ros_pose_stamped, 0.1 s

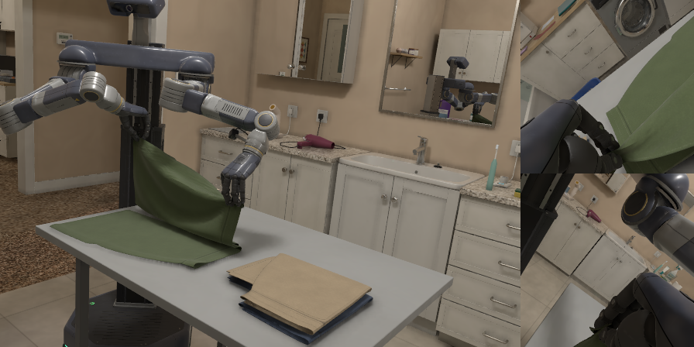R 287 45 1057, -25 23 -94, -70 63 34, 0, tips 10 40 123, 21 47 124, 2 52 127, -13 47 121, -28 49 109. L 573 354 945, 0 0 -100, -73 68 0, 1, tips 17 -36 125, 22 -52 126, 8 -51 125, -13 -47 121, -28 -49 109. Base. Camera 1862 304 1326, -97 9 -22, 7 99 9
right_pose: {position: {x: 0.2872, y: 0.0453, z: 1.0568}, orientation: {x: 0.399, y: -0.901, z: -0.156, w: 0.069}}
right_gripper: {position: 0.0000}
right_thumb: {thumb_x: 0.0102, thumb_y: 0.0399, thumb_z: 0.1230}
right_index: {index_x: 0.0212, index_y: 0.0468, index_z: 0.1244}
right_middle: {middle_x: 0.0016, middle_y: 0.0516, middle_z: 0.1270}
right_ring: {ring_x: -0.0126, ring_y: 0.0471, ring_z: 0.1215}
right_little: {little_x: -0.0279, little_y: 0.0487, little_z: 0.1094}
left_pose: {position: {x: 0.5730, y: 0.3545, z: 0.9453}, orientation: {x: 0.401, y: -0.916, z: -0.002, w: 0.000}}
left_gripper: {position: 0.0007}
left_thumb: {thumb_x: 0.0171, thumb_y: -0.0358, thumb_z: 0.1254}
left_index: {index_x: 0.0220, index_y: -0.0522, index_z: 0.1262}
left_middle: {middle_x: 0.0084, middle_y: -0.0509, middle_z: 0.1253}
left_ring: {ring_x: -0.0125, ring_y: -0.0473, ring_z: 0.1214}
left_little: {little_x: -0.0277, little_y: -0.0487, little_z: 0.1088}
base: {forward: 0.0000, left: 0.0000, turn_left: 0.000}

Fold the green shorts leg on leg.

right_pose: {position: {x: 0.2833, y: 0.0493, z: 1.0574}, orientation: {x: 0.398, y: -0.901, z: -0.157, w: 0.069}}
right_thumb: {thumb_x: 0.0206, thumb_y: 0.0768, thumb_z: 0.1014}
right_index: {index_x: 0.0183, index_y: 0.0257, index_z: 0.1125}
right_middle: {middle_x: 0.0056, middle_y: 0.0356, middle_z: 0.1185}
right_ring: {ring_x: -0.0125, ring_y: 0.0473, ring_z: 0.1211}
right_little: {little_x: -0.0277, little_y: 0.0495, little_z: 0.1094}
left_pose: {position: {x: 0.5698, y: 0.3577, z: 0.9464}, orientation: {x: 0.401, y: -0.916, z: -0.002, w: 0.001}}
left_gripper: {position: 0.0000}
left_thumb: {thumb_x: 0.0216, thumb_y: -0.0810, thumb_z: 0.0996}
left_index: {index_x: 0.0178, index_y: -0.0249, index_z: 0.1121}
left_middle: {middle_x: 0.0053, middle_y: -0.0397, middle_z: 0.1191}
left_ring: {ring_x: -0.0125, ring_y: -0.0478, ring_z: 0.1212}
left_little: {little_x: -0.0280, little_y: -0.0495, little_z: 0.1097}
base: {forward: -0.0002, left: 0.0000, turn_left: 0.000}
